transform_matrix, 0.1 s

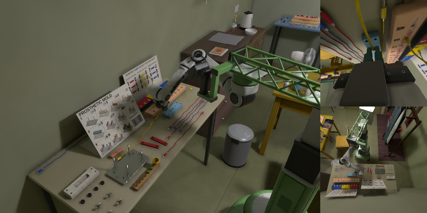R 793 158 85, 14 -47 -87, 97 24 2, 11. Base. Camera -275 1103 1086, 63 -53 -57, -65 -76 -1
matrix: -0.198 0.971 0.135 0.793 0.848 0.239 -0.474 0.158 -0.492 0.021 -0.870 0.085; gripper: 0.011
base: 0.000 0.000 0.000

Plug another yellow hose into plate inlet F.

matrix: -0.160 0.985 0.072 0.802 0.951 0.173 -0.255 0.104 -0.264 0.028 -0.964 0.103; gripper: 0.000
